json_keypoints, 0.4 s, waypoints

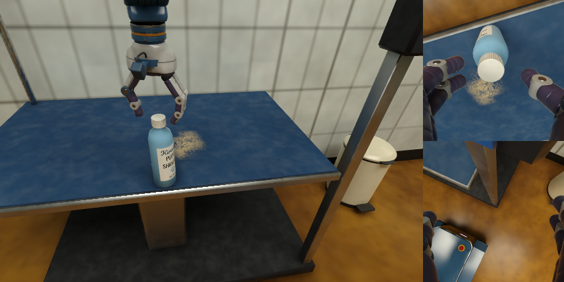R 534 -231 307, 44 25 -86, 47 -88 -2, 126, tips 0 -75 146, 12 74 147, -12 74 147. L 627 420 200, 4 1 -100, 31 95 3, 62, tips 0 40 145, 12 -40 147, -12 -39 147. Camera 162 392 441, 81 -16 -57, -18 -98 3
{"right": {"points": [481.2, -261.1, 410.9, 499.4, -166.6, 308.5, 568.0, -295.6, 305.9], "thumb": [0.0, -74.9, 145.6], "index": [11.5, 73.6, 146.7], "middle": [-11.5, 73.6, 146.7]}, "left": {"points": [622.4, 418.4, 320.1, 639.7, 459.2, 201.2, 614.1, 381.2, 199.1], "thumb": [0.0, 39.8, 145.1], "index": [11.5, -39.7, 146.5], "middle": [-11.5, -39.2, 146.6]}}

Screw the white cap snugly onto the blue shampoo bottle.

{"right": {"points": [480.6, -261.7, 410.7, 499.0, -167.3, 308.3, 567.3, -296.3, 305.8]}, "left": {"points": [594.3, 400.4, 383.0, 633.1, 454.2, 272.3, 604.8, 364.5, 259.5], "thumb": [0.0, 46.7, 144.8], "index": [11.5, -46.1, 146.4], "middle": [-11.5, -45.7, 146.3]}}
